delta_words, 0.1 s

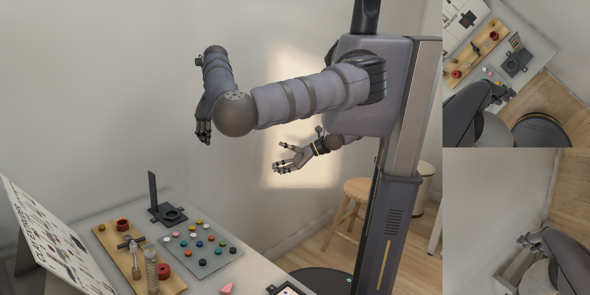R 234 543 1243, -99 -11 -8, -13 95 29, 96, tips 15 -12 123, 21 106 124, 4 106 125, -13 107 122, -28 104 102. L -11 337 1000, 45 81 37, 73 -58 36, 96, tips 15 12 123, 21 -106 124, 4 -106 125, -13 -107 122, -28 -104 102. Base. Camera 638, 0 38 93, 100 0 0

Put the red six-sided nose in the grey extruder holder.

R right 0t500500500 L left 7 down 9 near 2 tipnear 6 ccw 2 tipleft 4
